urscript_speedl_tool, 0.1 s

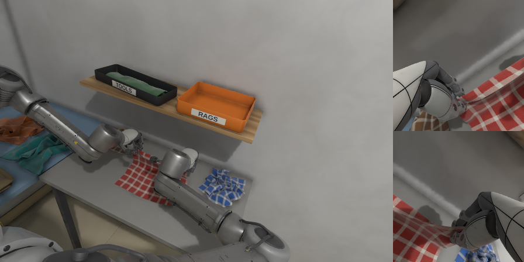R 41 645 655, 10 97 24, 37 -26 89, 0, tips 17 43 135, 27 54 136, 6 51 135, -11 52 131. L -179 656 746, 10 97 24, -37 26 -89, 0, tips 18 -45 133, 26 -59 135, 6 -59 136, -11 -53 132. Base. Camera 752, 7 57 82, 99 -13 0

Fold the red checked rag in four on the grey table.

speedl(in_tool([0.000, -0.080, 0.023, -0.13, 0.03, 0.01]), a=5) # right
rq_move(255) # right
set_thumb([0.000, 0.000, 0.000]) # right
set_index([0.000, 0.000, 0.000]) # right
set_middle([0.000, 0.000, 0.000]) # right
set_ring([0.000, 0.000, 0.000]) # right
speedl(in_tool([0.003, 0.061, 0.028, 0.08, 0.01, 0.00]), a=5) # left
rq_move(255) # left
set_thumb([0.000, 0.000, 0.000]) # left
set_index([0.000, 0.000, 0.000]) # left
set_middle([0.000, 0.000, 0.000]) # left
set_ring([0.000, 0.000, 0.000]) # left
set_base([0.000, 0.000, 0.00])
